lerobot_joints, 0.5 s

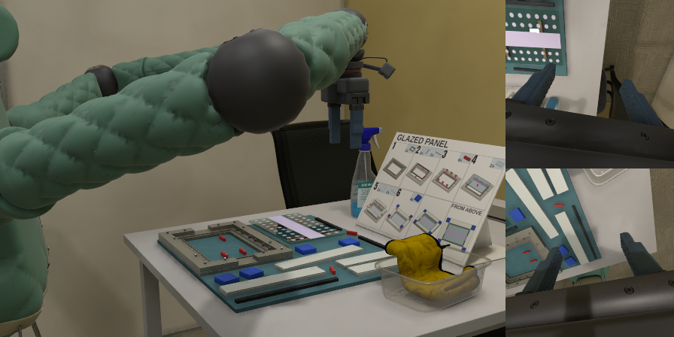R joints 115 45 -97 101 -71 98 -124, 757 -215 324, 0 0 -100, 0 -100 0, 78. L joints 119 58 -106 95 106 -98 33, 781 430 298, 0 0 -100, 4 100 0, 87. Torso joints 490. Camera 234 -1225 476, 31 94 -18, 95 -32 -3
{"right_j1.pos": 115.4, "right_j2.pos": 45.5, "right_j3.pos": -97.1, "right_j4.pos": 100.7, "right_j5.pos": -70.8, "right_j6.pos": 97.5, "right_j7.pos": -124.3, "right_grip.pos": 71, "left_j1.pos": 119.2, "left_j2.pos": 58.5, "left_j3.pos": -105.9, "left_j4.pos": 94.9, "left_j5.pos": 105.5, "left_j6.pos": -97.7, "left_j7.pos": 32.8, "left_grip.pos": 79, "t1.pos": 490.0}

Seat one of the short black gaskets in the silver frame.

{"right_j1.pos": 113.7, "right_j2.pos": 38.8, "right_j3.pos": -96.8, "right_j4.pos": 89.0, "right_j5.pos": -72.4, "right_j6.pos": 98.0, "right_j7.pos": -127.9, "right_grip.pos": 42, "left_j1.pos": 113.2, "left_j2.pos": 50.1, "left_j3.pos": -104.9, "left_j4.pos": 93.2, "left_j5.pos": 104.6, "left_j6.pos": -91.9, "left_j7.pos": 19.1, "left_grip.pos": 32, "t1.pos": 489.9}
